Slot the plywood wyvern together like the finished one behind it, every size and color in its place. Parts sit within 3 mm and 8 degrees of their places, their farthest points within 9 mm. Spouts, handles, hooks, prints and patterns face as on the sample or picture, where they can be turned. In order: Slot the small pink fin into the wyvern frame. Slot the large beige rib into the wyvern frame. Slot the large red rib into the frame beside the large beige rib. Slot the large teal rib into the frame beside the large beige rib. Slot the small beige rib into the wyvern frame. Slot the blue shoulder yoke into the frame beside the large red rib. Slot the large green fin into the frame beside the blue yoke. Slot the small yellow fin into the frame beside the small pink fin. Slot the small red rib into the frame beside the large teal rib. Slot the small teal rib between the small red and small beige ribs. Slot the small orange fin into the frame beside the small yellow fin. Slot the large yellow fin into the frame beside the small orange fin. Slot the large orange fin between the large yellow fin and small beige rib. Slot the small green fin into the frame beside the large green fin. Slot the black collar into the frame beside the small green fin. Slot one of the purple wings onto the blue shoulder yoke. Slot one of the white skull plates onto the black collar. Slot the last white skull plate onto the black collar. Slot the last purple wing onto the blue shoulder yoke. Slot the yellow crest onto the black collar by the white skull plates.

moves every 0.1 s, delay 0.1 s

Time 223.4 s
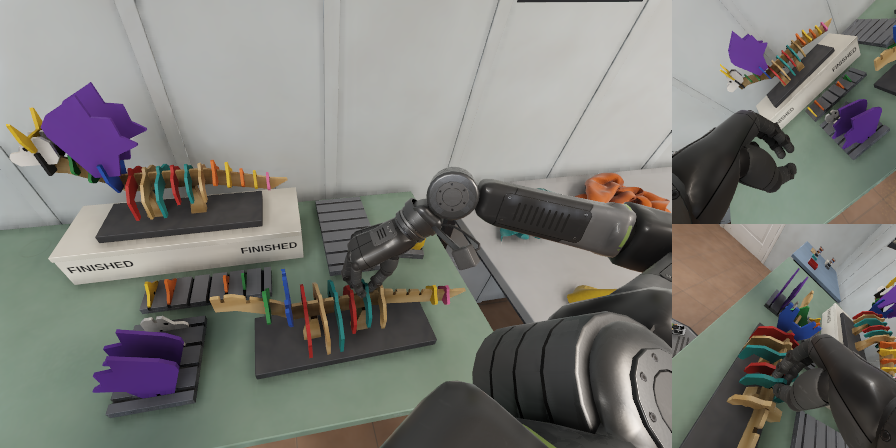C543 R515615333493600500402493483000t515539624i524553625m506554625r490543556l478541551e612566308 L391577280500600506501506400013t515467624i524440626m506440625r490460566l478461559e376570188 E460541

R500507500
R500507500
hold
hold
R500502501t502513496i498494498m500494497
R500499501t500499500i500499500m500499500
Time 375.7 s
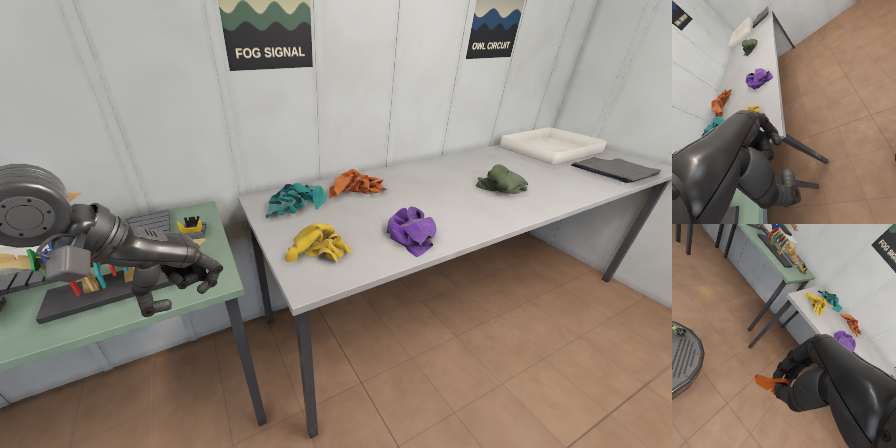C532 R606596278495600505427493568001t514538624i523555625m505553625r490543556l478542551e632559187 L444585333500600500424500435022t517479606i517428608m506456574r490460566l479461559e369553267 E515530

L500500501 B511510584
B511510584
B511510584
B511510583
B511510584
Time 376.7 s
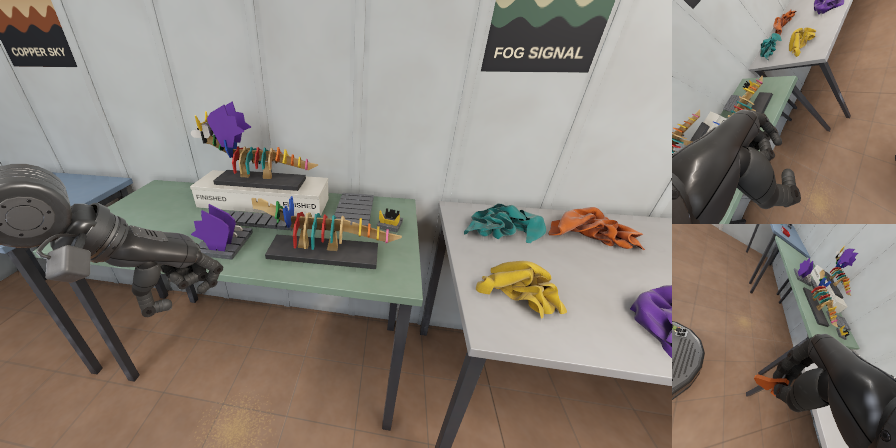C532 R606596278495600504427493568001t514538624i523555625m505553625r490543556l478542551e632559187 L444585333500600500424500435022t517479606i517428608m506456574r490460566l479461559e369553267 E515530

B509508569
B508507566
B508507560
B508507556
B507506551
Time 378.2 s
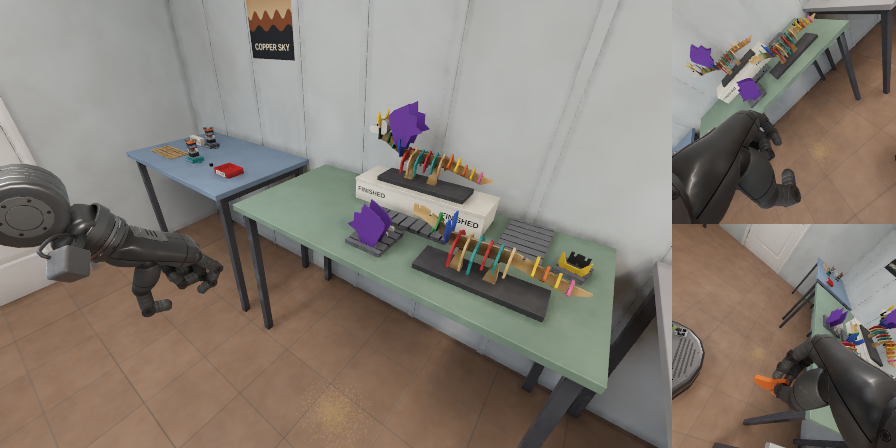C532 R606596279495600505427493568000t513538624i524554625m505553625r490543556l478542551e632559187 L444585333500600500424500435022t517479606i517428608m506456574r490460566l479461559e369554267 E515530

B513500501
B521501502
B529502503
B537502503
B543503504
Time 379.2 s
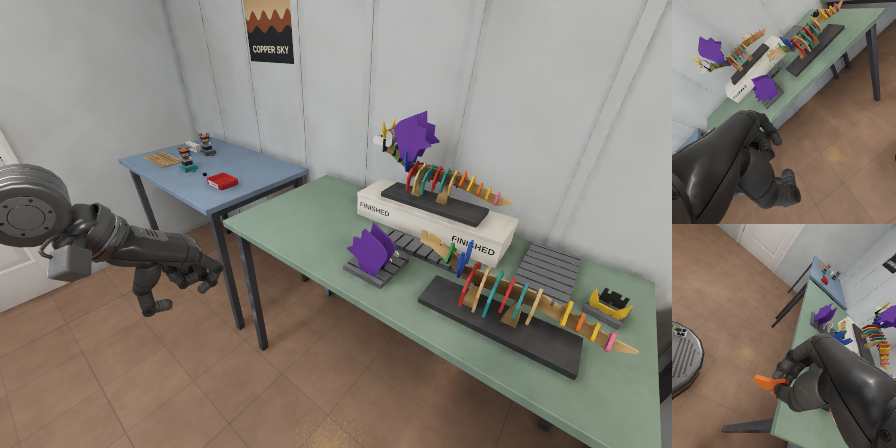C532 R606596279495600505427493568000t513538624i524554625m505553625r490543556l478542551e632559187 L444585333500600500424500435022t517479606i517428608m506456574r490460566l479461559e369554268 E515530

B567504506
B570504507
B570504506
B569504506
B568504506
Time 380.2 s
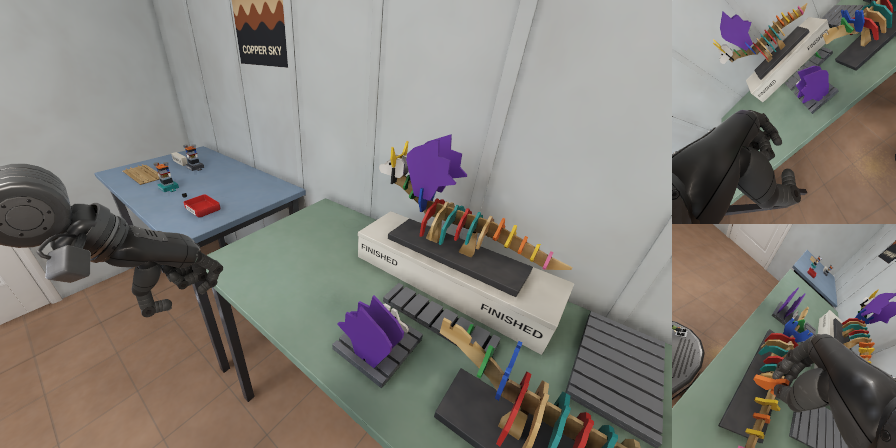C532 R606596278495600504427493568001t513538624i524554625m505553625r490543556l478542551e632559186 L444585333500600500424500435022t517479606i517428608m506456574r490460566l479461559e369554267 E515530

B544503504
B538502503
B532502503
B525502502
B518501502
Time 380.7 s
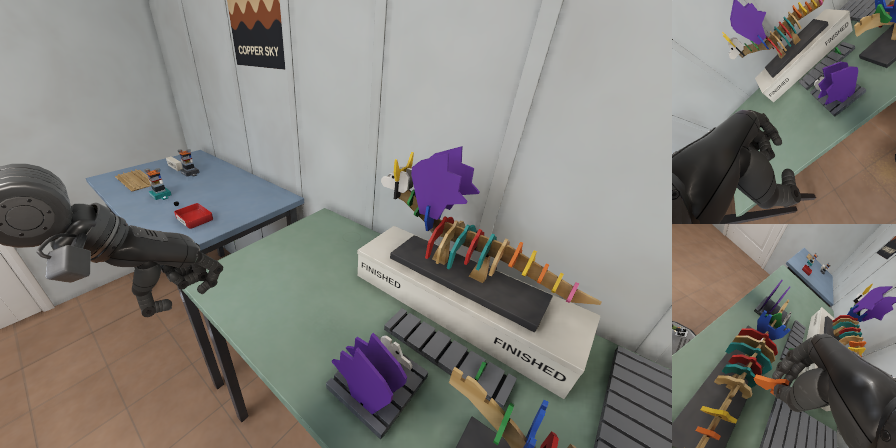C532 R606596278495600504427493568001t513538624i524554625m505553625r490543556l478542551e632559186 L444585333500600500424500435022t517479606i517428608m506456574r490460566l479461559e369554266 E515530

B510500501
hold
hold
hold
hold
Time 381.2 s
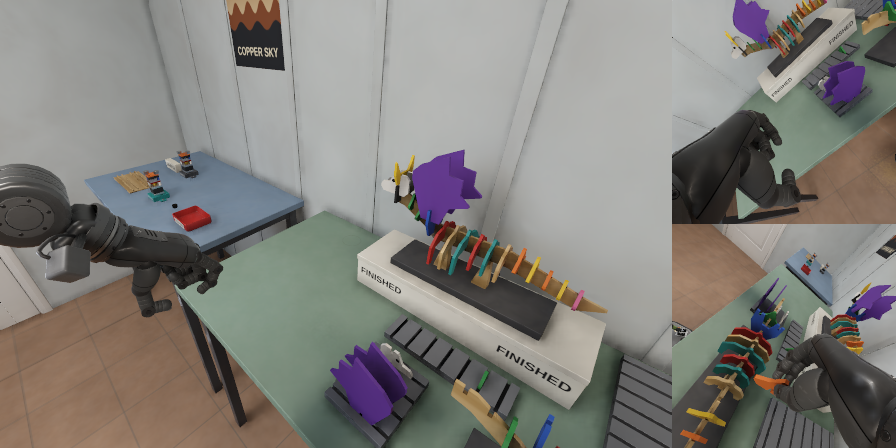C532 R606596279495600505427493568001t513538624i524554625m505553625r490543556l478542551e632559187 L444585333500600500424500435022t517479606i517428608m506456574r490460566l479461559e369554268 E515530

hold
hold
hold
hold
E499500
E488503
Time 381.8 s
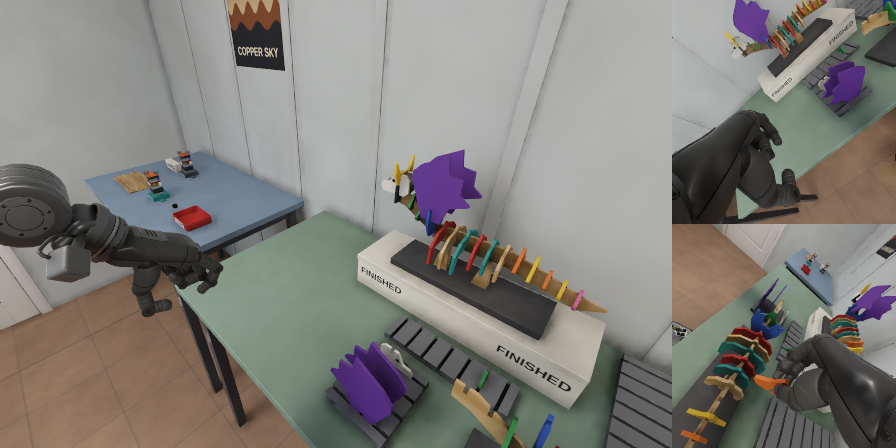C532 R606596278495600505427493568001t513538624i524554625m505553625r490543556l478542551e632559187 L444585333500600500424500435022t517479606i517428608m506456574r490460566l479461559e369554267 E515530

E463510
E431520
E399529
E374536
E361540
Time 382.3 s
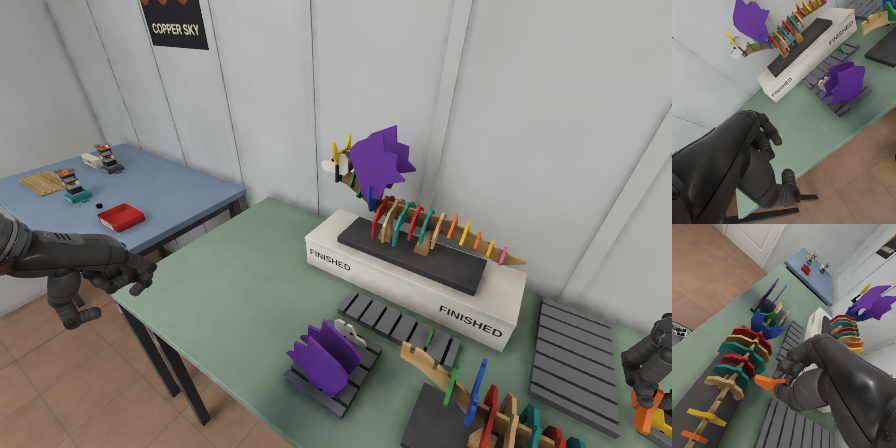C537 R585594309494600503409493542001t513538624i524554625m505553625r490543556l478542551e638557230 L414583311500600500448500414022t517479606i517428608m506456574r490460566l479461559e363552225 E497535

E360540
E373537
E397530
E431520
hold
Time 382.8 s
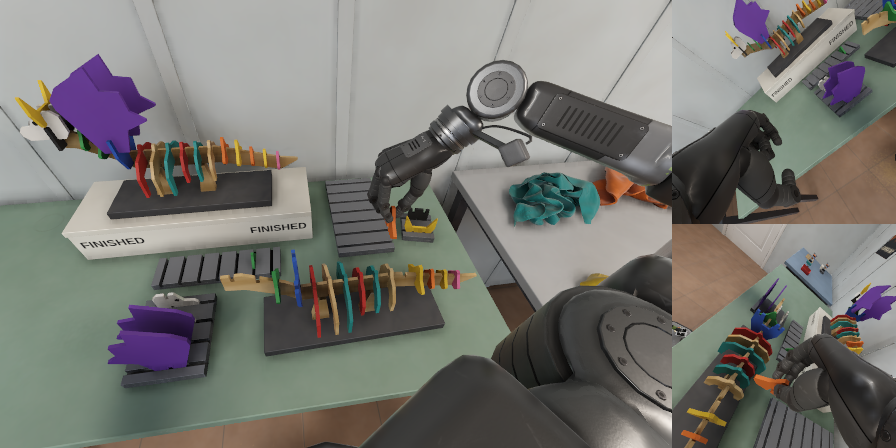C548 R514590346493600498404493475001t513538624i524554625m505553625r490543556l478542551e606553319 L381579238500600500514500401022t517479606i517428608m506456574r490460566l479461559e397548140 E458547

hold
hold
hold
Rt503521492
hold
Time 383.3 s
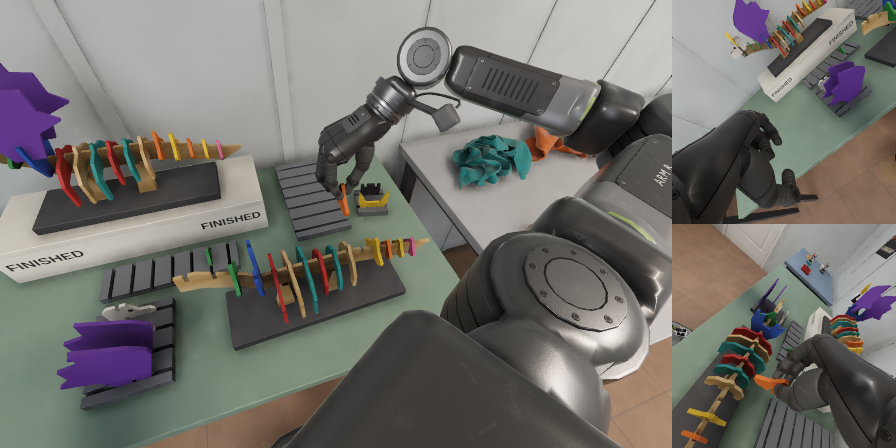C549 R504589347494600498406493466001t513538624i524554625m505553625r490543556l478542551e598552328 L381579229500600500523500403022t517479606i517428608m506456574r490460566l479461559e405547132 E453548

hold
R501496498
R505495495
R512505488500499499500
R519518481
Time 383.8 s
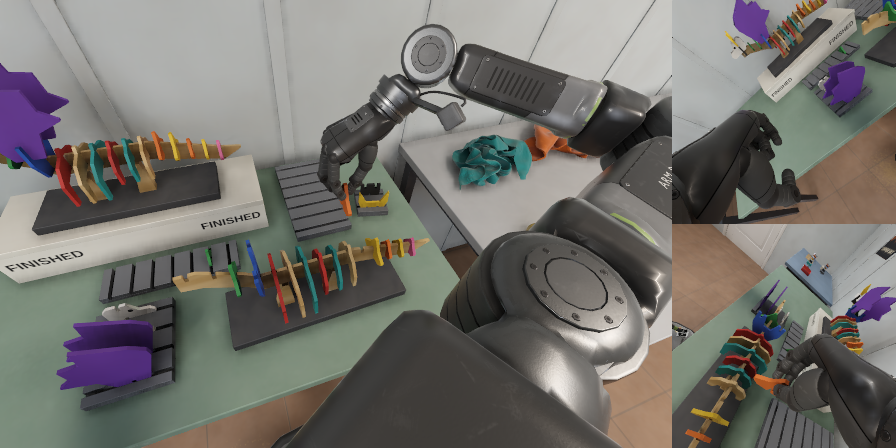C549 R507589344494600498406494466001t514538624i524554625m505553625r490543556l478542551e600553325 L381579229500600500523500403022t517479606i517428608m506456574r490460566l479461559e405547132 E453548

R520532480501498499500
R516539483501498499500
R509534490
R503523497
R500512501
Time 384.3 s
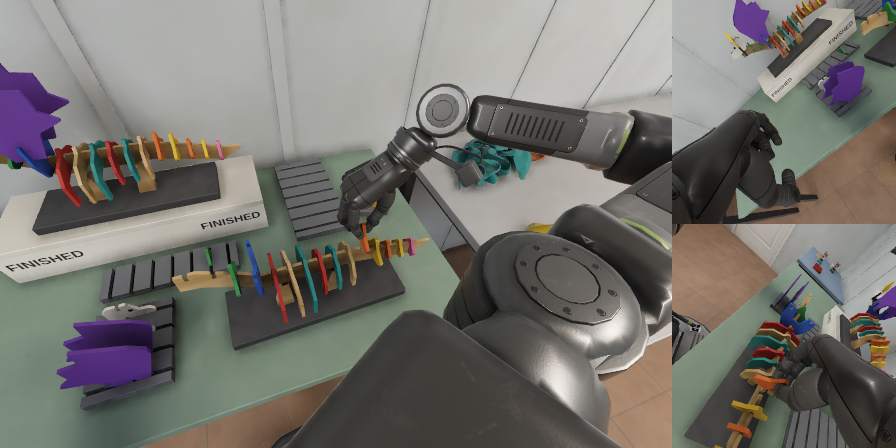C549 R514605337495600499407495464001t514538624i524554625m505553625r490543556l478542551e606552317 L381579229500600500523500403022t517479606i517428608m506456574r490460566l479461559e404547132 E453548

hold
R499500500
hold
hold
hold
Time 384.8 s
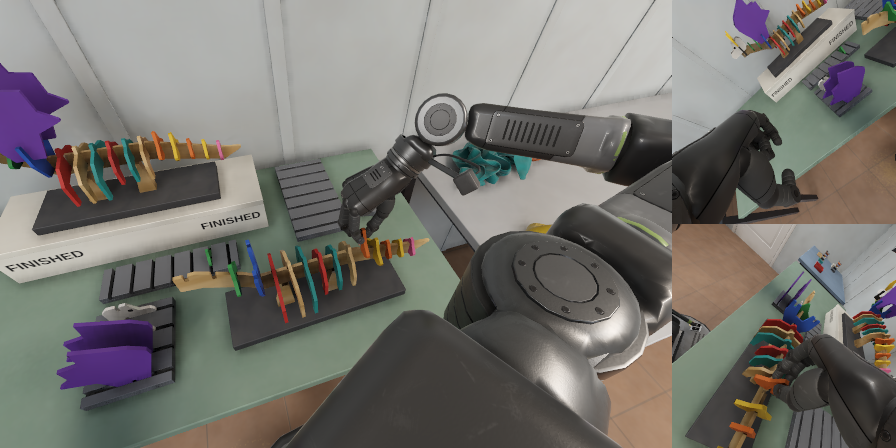C549 R514606337495600499407495464001t514538624i524554625m505553625r490543556l478542551e606552316 L381579229500600500523500403022t517479606i517428608m506456574r490460566l479461559e405547132 E453548

R500499501501498499500
R500500501501497499500
R500502501501497500500
R500504501
R500505500
R499505500
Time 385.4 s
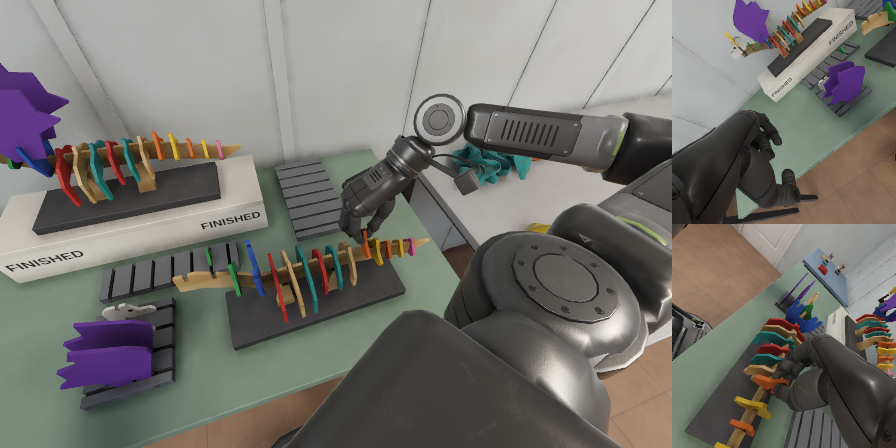C549 R514608337496600500408496461001t514538624i524554625m505553625r490543556l478542551e606551317 L381579229500600500523500403022t517479606i517428608m506456574r490460566l479461559e405547132 E453548

R499505500
R499505501
R499506501e499504501
R499507501
R500508501
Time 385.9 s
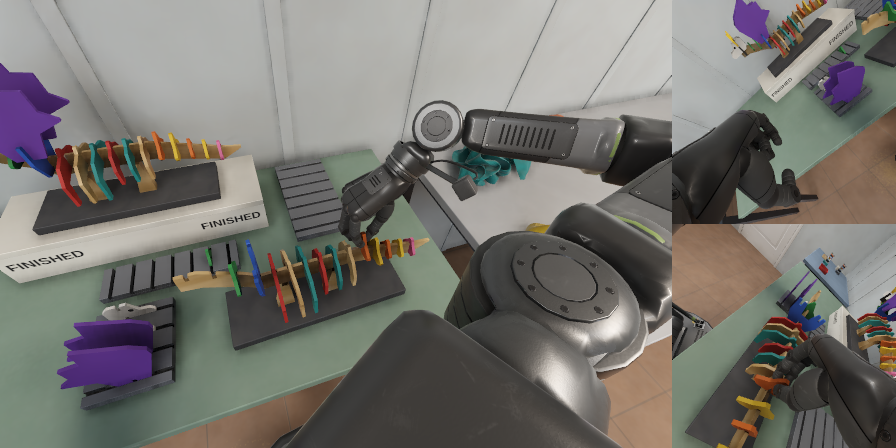C549 R514610337496600500408496461000t514538624i524554625m505553625r490543556l478542551e606552318 L381579229500600500523500403022t517479606i517428608m506456574r490460566l479461559e405547132 E453548

R500508501
R500508501
R500507501
hold
R499504501
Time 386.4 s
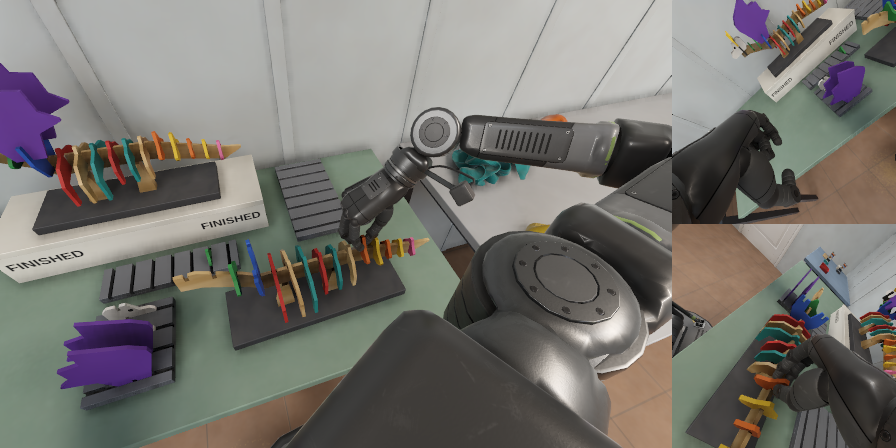C549 R514612337496600500408496461000t514538624i524554625m505553624r490543556l478542551e605552318 L381579229500600500523500403022t517479606i517428608m506456574r490460566l479461559e404547132 E453548

hold
hold
hold
R500501501t501511497i499496499m500494497
R500499501t500501500i500499500m500499500
Rt500499500i500501500m500501500
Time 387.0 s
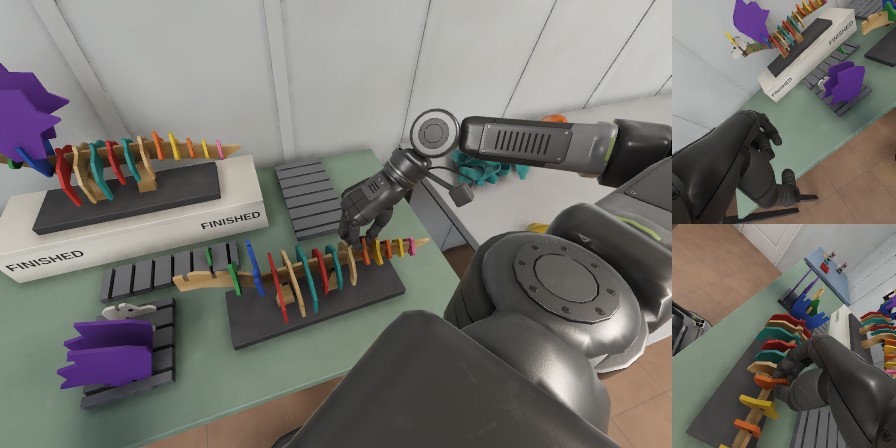C549 R514612337496600500408496461002t514537625i524555625m505553625r490543556l478542551e605552318 L381579229500600500523500403022t517479606i517428608m506456574r490460566l479461559e405547132 E453548

Rt500499500i500501500m500501500
R500499501t500498499i500502499m500502499
R499496501t500498500i500503500m500503500
R499489502500501500500t500497500i500504500m500503500
R498483502499502500500i500503500m500503500
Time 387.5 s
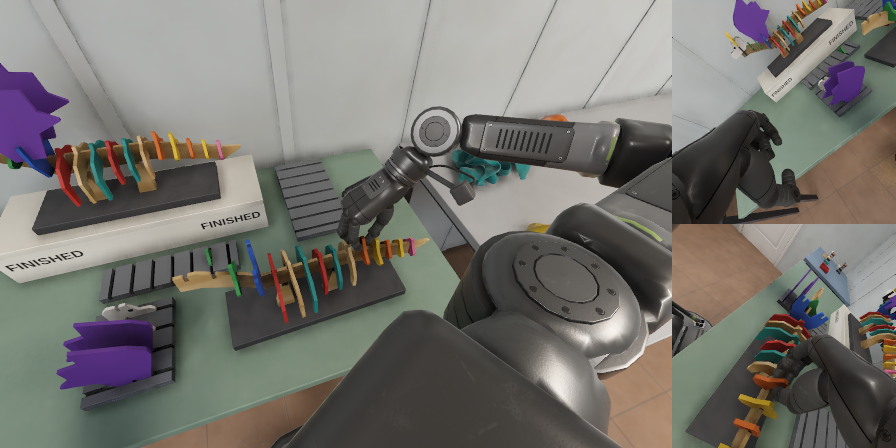C549 R514610338496600500408496461009t514534625i524558625m505557625r490543556l478542551e605552317 L381579229500600500523500403022t517479606i517428608m506456574r490460566l479461559e405547132 E453548

R497482501499502500500t501499500r500499502l500500503
R495485500499502500500m501502500r500498506l501498505
R492490498499502500500r500498504l501497506
R491497498499502500500i500501501r500498507l500499503
R494502499l500500502
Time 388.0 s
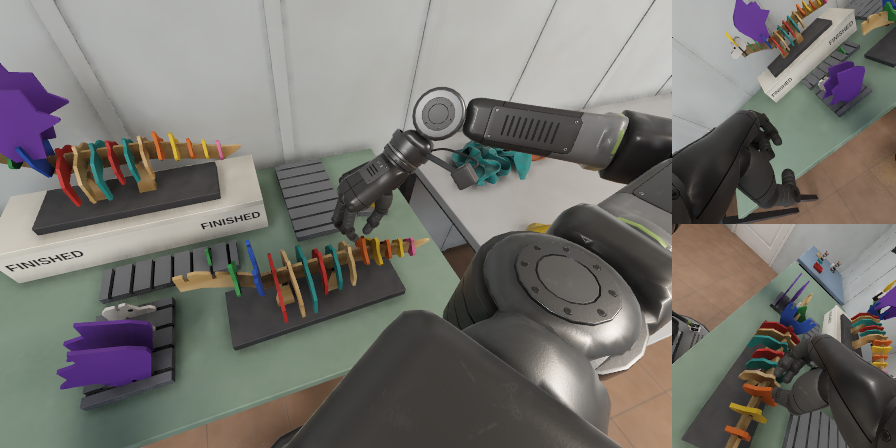C549 R512604337495600499407495465012t515533625i524560625m506560625r490541561l478540556e605552318 L381579229500600500523500403022t517479606i517428608m506456574r490460566l479461559e405547132 E453548

R498504500r500499505l500500502
R500505500r500500502
R500504501r500500501
R500504501l501500501
R499504501
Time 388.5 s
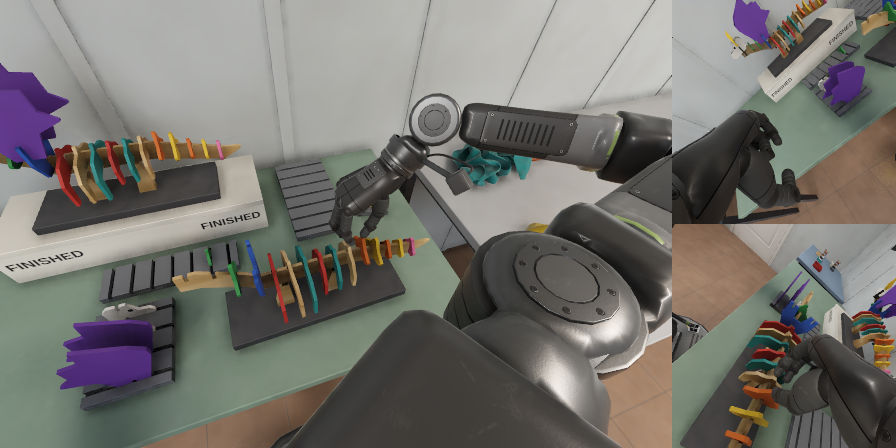C549 R511606337495600499406495465012t515533624i524561626m506560625r490540566l478540558e605552318 L381579229500600500523500403022t517479606i517428608m506456574r490460566l479461559e405547132 E453548

hold
R500503501499500500500m500501500
R500503501l500499501
Rt501498500
hold
R500504501
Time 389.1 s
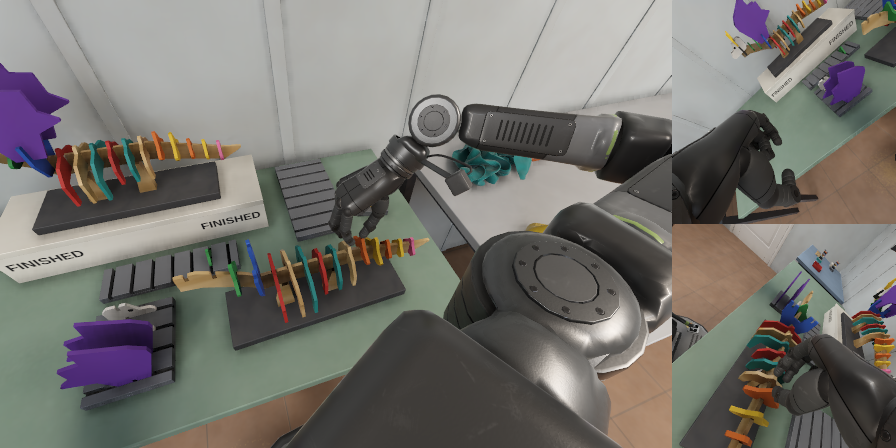C549 R511607337495600498406495465012t515534624i524561626m506561625r490540566l479539560e605552319 L381579229500600500523500403022t517479606i517428608m506456574r490460566l479461559e404547132 E453548

R500507501
R501509500t500497501
R501510500
R501509501t500496502
hold
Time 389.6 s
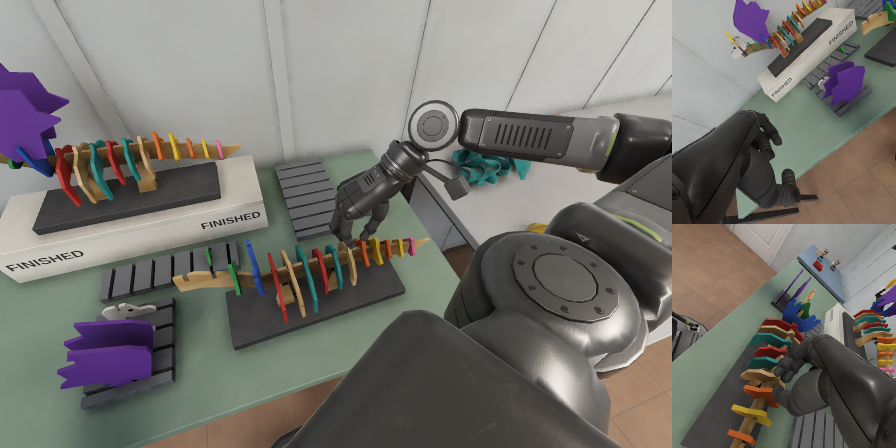C549 R512609337495600498406495465011t515535624i524561626m506561625r490540566l479539560e605552319 L381579229500600500523500403022t517479606i517428608m506456574r490460566l479461559e404547132 E453548

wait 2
Rt501494502
R500504501
R500499501
R500491501t500493501
R500477501
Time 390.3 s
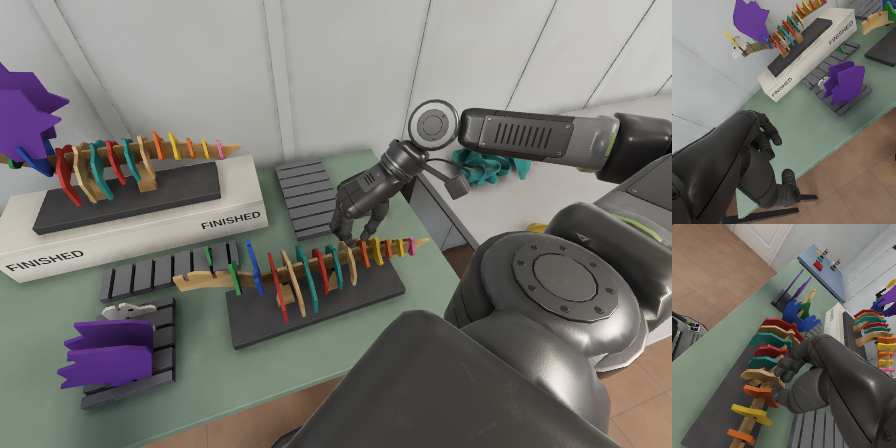C549 R512607337495600498406495465016t516530626i524561626m506561625r490540566l479539560e605552318 L381579229500600500523500403022t517479606i517428608m506456574r490460566l479461559e405547132 E453548

R500466500t500501499
R500468500t500504499e502505498
R499478500
R498493501
R499504501
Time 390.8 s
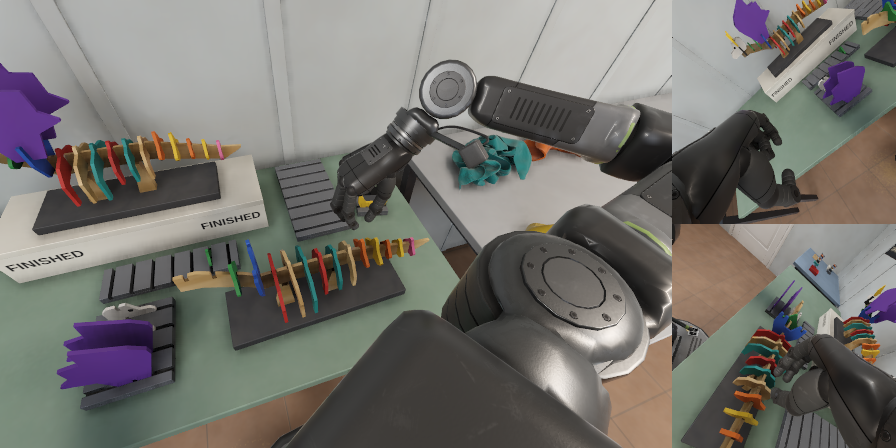C549 R512595337495600498406495465014t515532625i524561626m506561625r490540566l479539560e605553318 L381579229500600500523500403022t517479606i517428608m506456574r490460566l479461559e405547132 E453548

R499506501
hold
hold
hold
B500502496
B501507486
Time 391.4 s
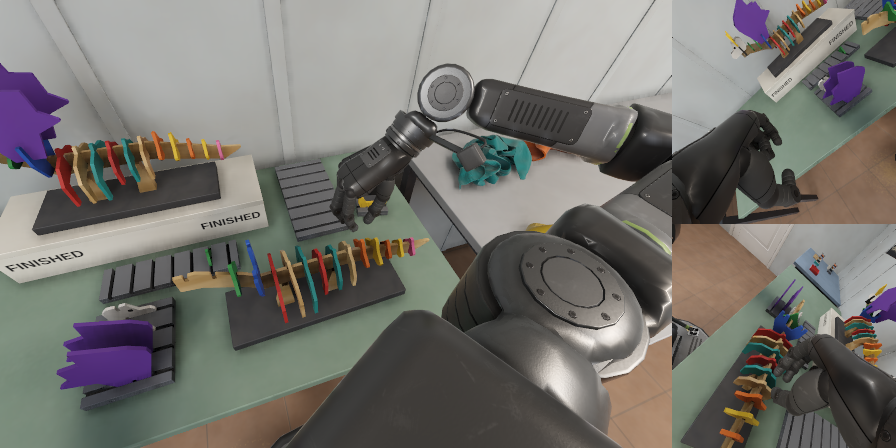C549 R512597337495600498406495465013t515532625i524561626m506561625r490540566l479539560e605553317 L381579229500600500523500403022t517479606i517428608m506456574r490460566l479461559e404547132 E453548

R499500500 B503514472
B504521458
B505527445
B507532436
B508534432
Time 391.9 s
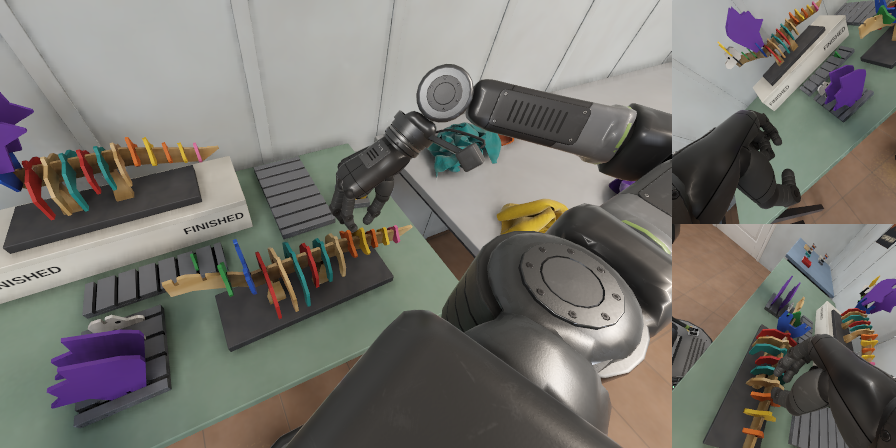C549 R512597337495600498406495465013t515532625i524561626m506561625r490540566l479539560e605553314 L380579228500600500523500403022t517479606i517428608m506456574r490460566l479461559e400547133 E453548

B508535430
B507534431
B507532434
B506527444
B505523454
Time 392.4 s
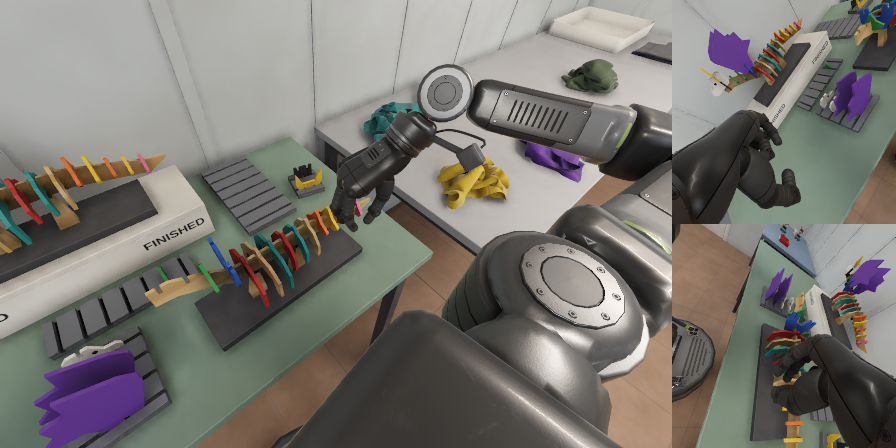C549 R512597337495600498406495465013t515532625i524561626m506561625r490540566l479539560e606553315 L381579229500600500523500403022t517479606i517428608m506456574r490460566l479461559e402547134 E453548

B503517467
B502509481
hold
hold
hold
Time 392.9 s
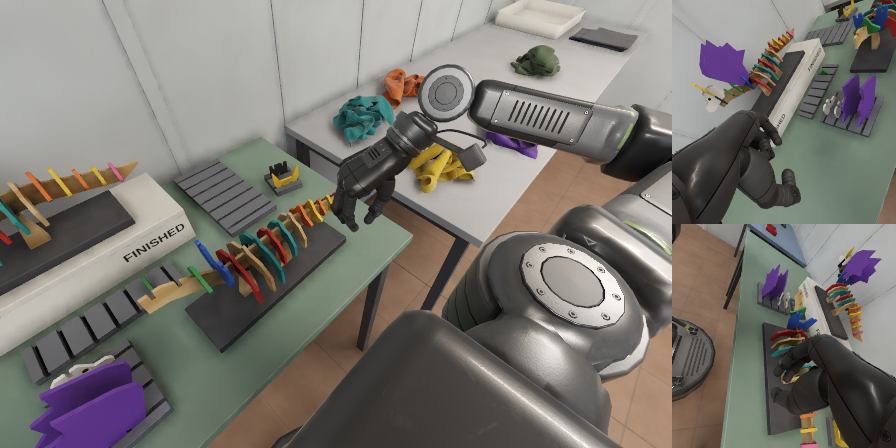C549 R512597337495600498406495465013t515532625i524561626m506561625r490540566l479539560e606553318 L381579229500600500523500403022t517479606i517428608m506456574r490460566l479461559e405547133 E453548

hold
hold
hold
hold
hold
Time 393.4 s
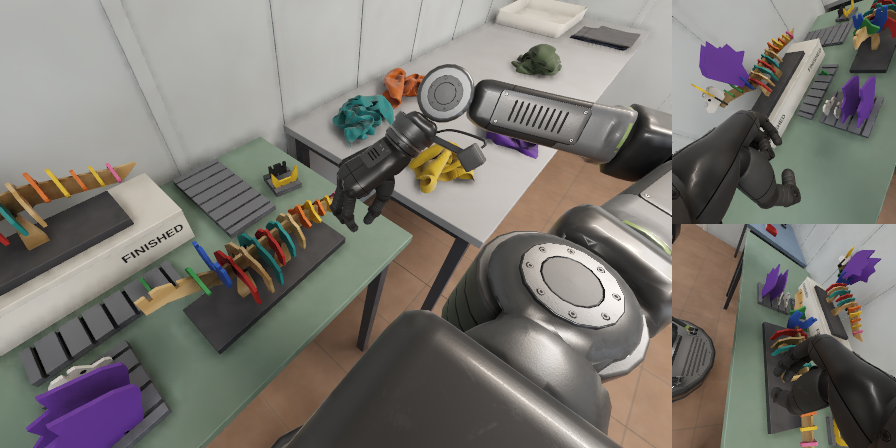C549 R512597337495600498406495465013t515532625i524561626m506561625r490540566l479539560e605553318 L381579229500600500523500403022t517479606i517428608m506456574r490460566l479461559e405547132 E453548

hold
E506500
E529500
E561499
E592499
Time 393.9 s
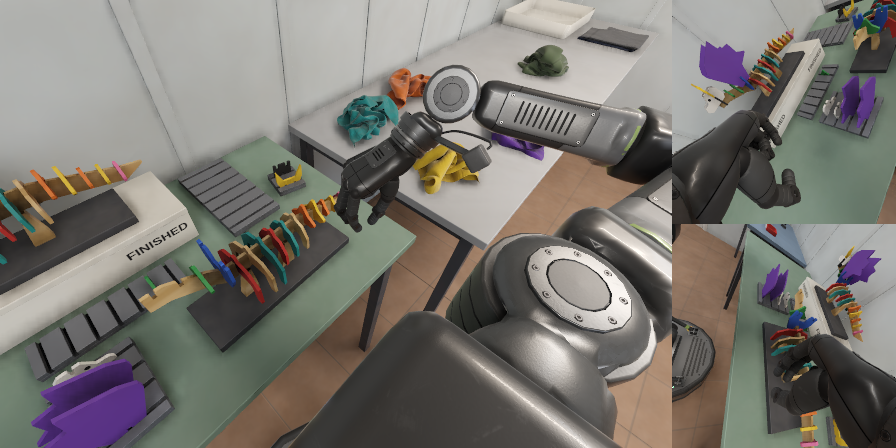C549 R519597336495600498404495471013t515532625i524561626m506561625r490540566l479539560e611553311 L381579237500600500516500401022t517479606i517428608m506456574r490460566l479461559e398547139 E456548

E611498
E613498
E596499
E564499
hold
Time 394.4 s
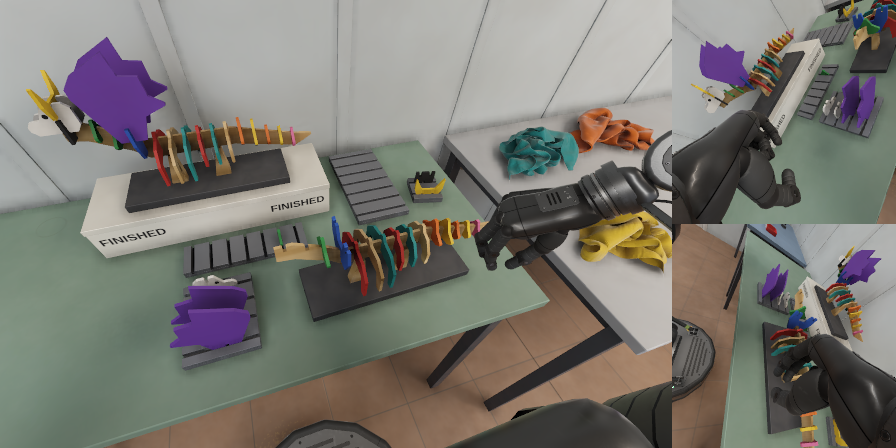C549 R571597311495600501403495525013t515532625i524561626m506561625r490540566l479539560e637553242 L402579298500600500463500407022t517479606i517428608m506456574r490460566l479461559e366547205 E488547

hold
hold
hold
hold
hold
R497495505500499500500
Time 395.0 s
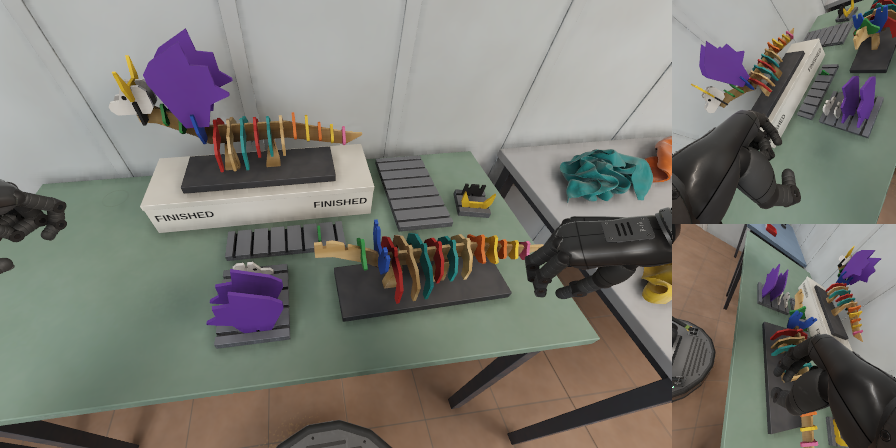C549 R577597306495600501406495532013t515532625i524561626m506561625r490540566l479539560e637553231 L407579305500600500456500410022t517479606i517428608m506456574r490460566l479461559e364547215 E492547

R493492512500498500500
R484497524500497500500
R476505536500495500500
R471511543500494500500
R469513544500494500500
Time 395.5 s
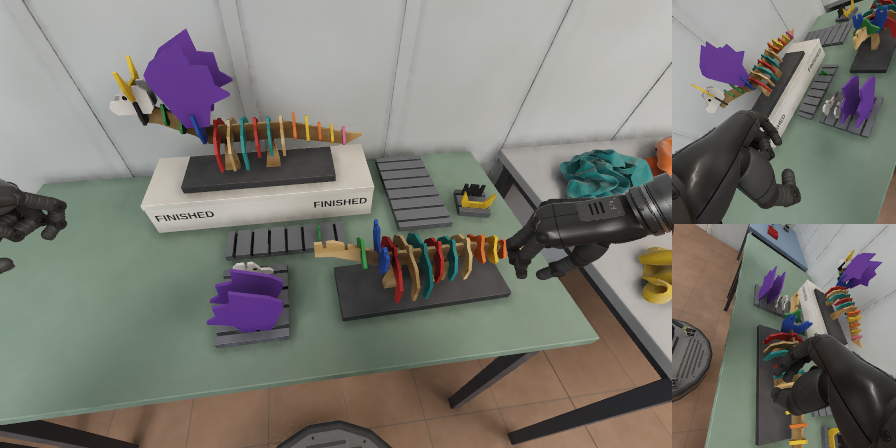C549 R570597317495600501404495527013t515532625i524561626m506561625r490540566l479539560e637552252 L407579305500600500456500410022t517479606i517428608m506456574r490460566l479461559e364547216 E492547

R467514542500494500500
R466514541501494500500
R465514540501494501500
R463515538501494501500e475502553
R461515535501494500500e472503549
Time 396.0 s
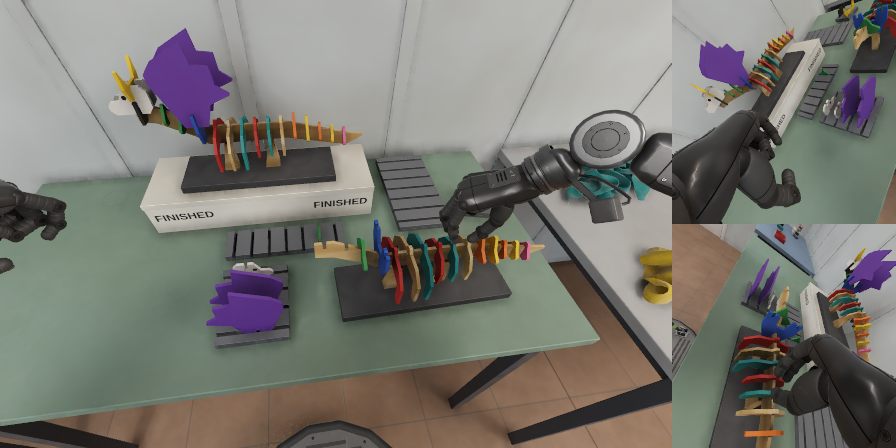C549 R552604338494600500401494516013t515532625i524561626m506561625r490540566l479539560e627554282 L407579305500600500456500410022t517479606i517428608m506456574r490460566l479461559e364547215 E492547

R458514534501494500500e468504548
R457515530500495500500e465508544
R455515528500495500500e462510541
R454514525501494501500e461510536
R453515523501494501500e458509534
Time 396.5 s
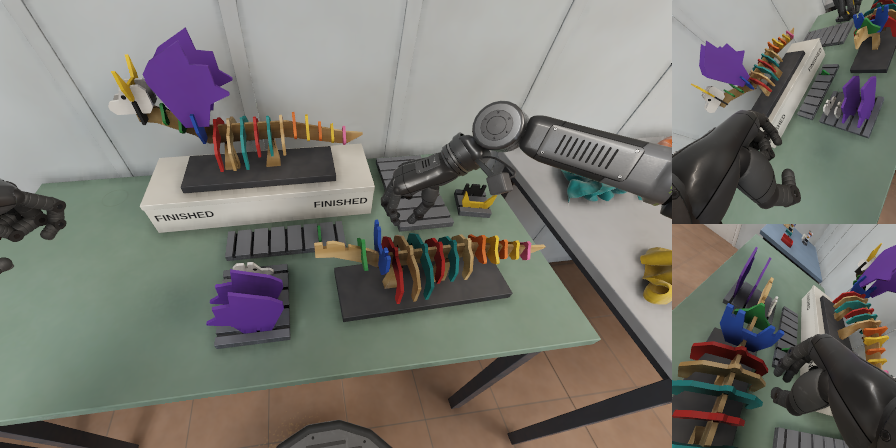C549 R529613354495600499400495505013t515532625i524561626m506561625r490540566l479539560e608558305 L407579305500600500456500410022t517479606i517428608m506456574r490460566l479461559e364547215 E492547

R452514521501494500500
R451514519501494500500
R451515517501494500500
R453518515501494501500
R458522513501494501500
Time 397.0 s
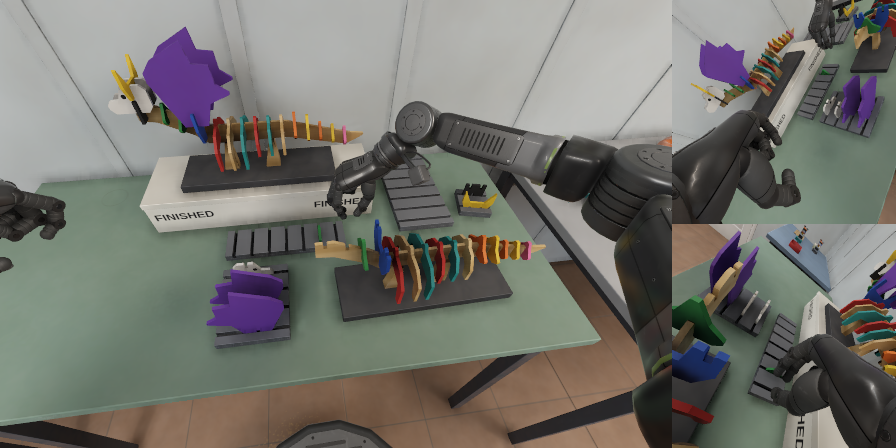C549 R503621365494600499400494493013t515532625i524561626m506561625r490540566l479539560e582564318 L407579305500600500456500410022t517479606i517428608m506456574r490460566l479461559e365547215 E492547

R467527509500495500500e456515509
R480525505500497500500e470512504
R493520502501498501500e485510500
R500512500e495507499
Re499502500
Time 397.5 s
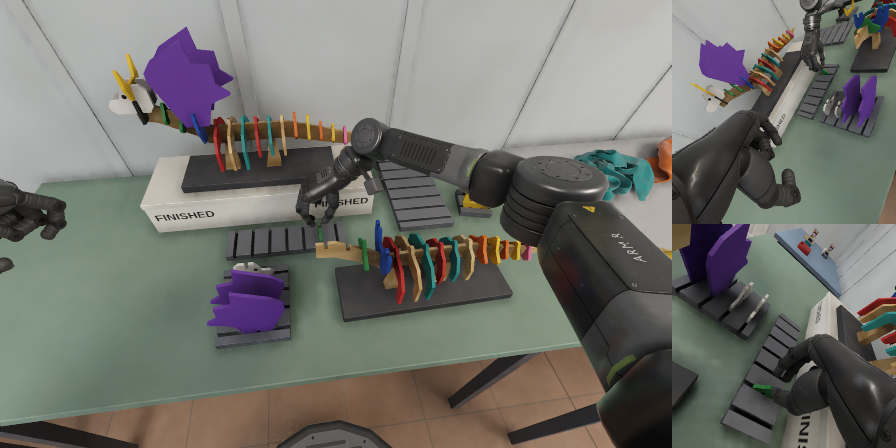C549 R491634368494600499401494486013t515532625i524561626m506561625r490540566l479539560e569571320 L408579305500600500456500410022t517479606i517428608m506456574r490460566l479461559e365547215 E492547

hold
hold
hold
hold
R502499499
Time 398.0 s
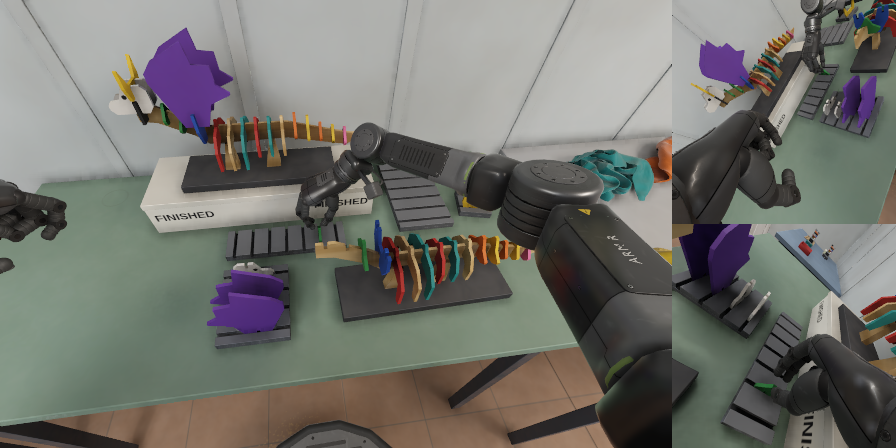C549 R490634368494600499401494486013t515532625i524561626m506561625r490540566l479539560e569571320 L408579305500600500456500410022t517479606i517428608m506456574r490460566l479461559e365547215 E492547

R503498498
R503498498
R502498498
hold
hold
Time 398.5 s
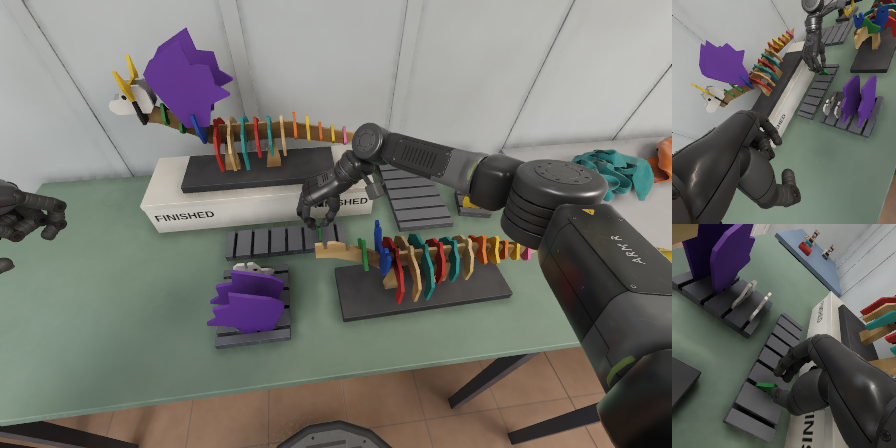C549 R491633368494600499401494487013t515532625i524561626m506561625r490540566l479539560e570571320 L408579305500600500456500410022t517479606i517428608m506456574r490460566l479461559e365547215 E492547

R501500500
R501506500500500499500
R501513500
R501515500
R501513500t500503500i500496500m500498501
R500509500t500505500i500494500m500496501
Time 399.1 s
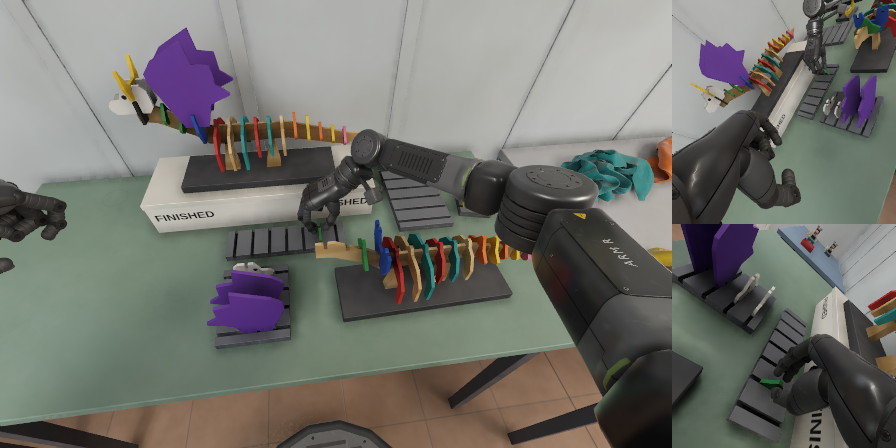C549 R491639368495600499401495487013t515532625i524561626m506561625r490540566l479539560e567574320 L408579305500600500456500410022t517479606i517428608m506456574r490460566l479461559e365547215 E492547

R501505499t500505500i500494500m500496500
Rt500505500i500494500m500494500
R501497500t500505500i500494500m500494500
R501494500t500500499i500498500
R501489500t500507498i499495498m500498498l500500499
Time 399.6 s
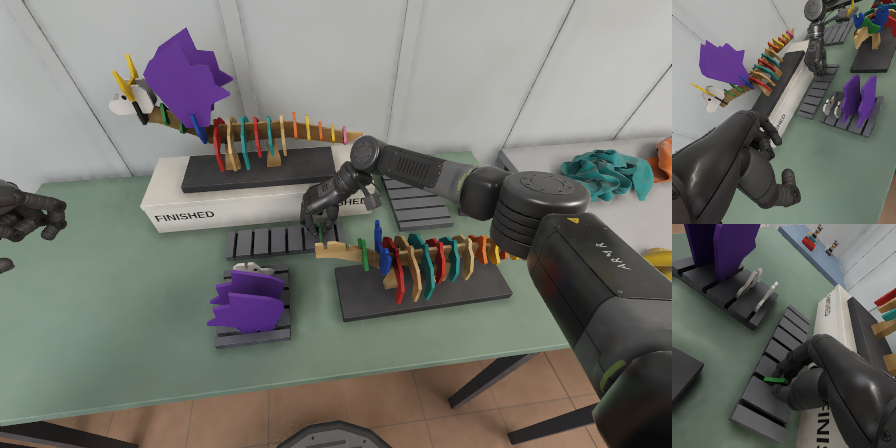C549 R491640368495600499401495486003t515536625i525554627m506555626r490540566l479539560e567575320 L408579305500600500456500410022t517479606i517428608m506456574r490460566l479461559e365547215 E492547

R502480499t501516494i497492496m500495496r500501498l500501498
R502470498t503526490i497491496m500493495r500500497l501500497
R503461494t504526489i498493496m499491495l501501497e514478502
R505457488500499500500t505527489i498492496m499490495r500500497e519474501
R508455480t505525490r500500497l501500498e526474498
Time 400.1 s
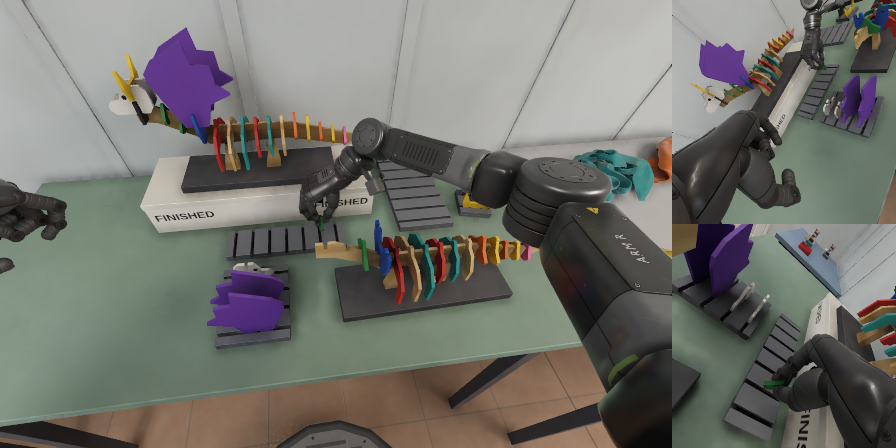C549 R492627367495600499401495486000t513537625i523550626m506554625r490540563l479539557e574566321 L408579305500600500456500410022t517479606i517428608m506456574r490460566l479461559e365547215 E492547

R512458473l500500498e530477495
R514459467500499500500i498492496r500500497l500500498e534476491
R515462464e533478489
R515464462t506526490r500501497l500501498e532480487
R515465462e528481487
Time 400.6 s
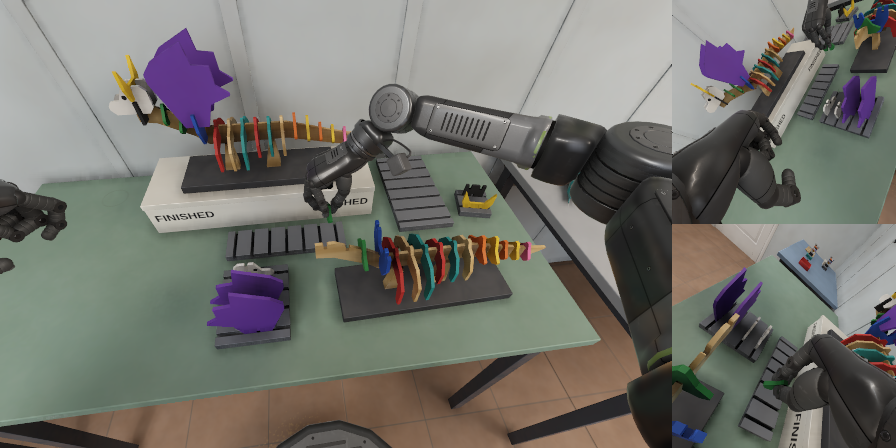C549 R498605351495600500401495485000t513537625i523550626m506554625r490540559l479540554e590554316 L408579305500600500456500410022t517479606i517428608m506456574r490460566l479461559e365547215 E492547

R516466461499499500500e526482486
R515471463r499501498l500501498e525485485
R513483468
R510498476
R506509487r500502499
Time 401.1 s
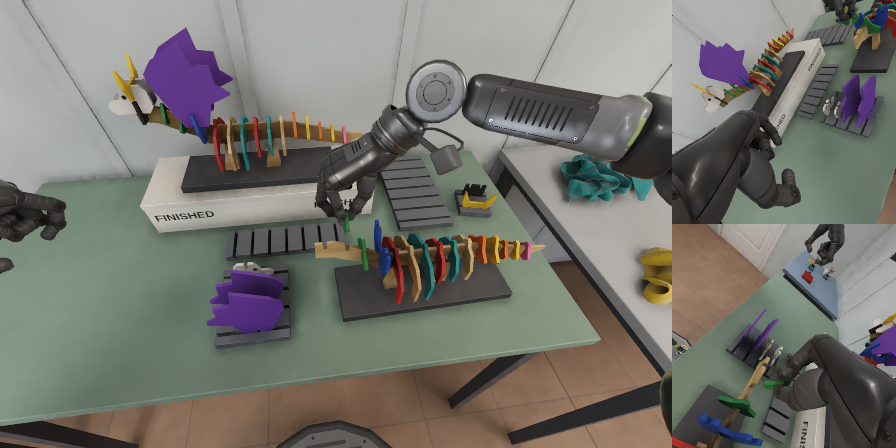C549 R505592333495600499401495484000t514537625i523551626m506554625r490541556l478541551e602547309 L407579305500600500456500410022t517479606i517428608m506456574r490460566l479461559e365547215 E492547

R503513495
R501510499
hold
hold
hold
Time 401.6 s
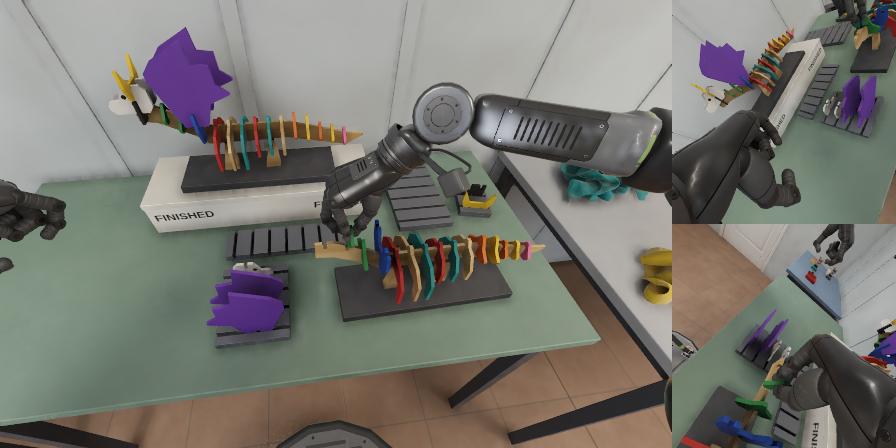C549 R506596330495600499401495484000t514537625i523551626m506554625r490543556l478541551e603549309 L407579305500600500456500410022t517479606i517428608m506456574r490460566l479461559e365547215 E492547

hold
hold
Rt507526489i499492496
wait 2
R500493501499504499500
R500488501497508498500
R499489499496509497500
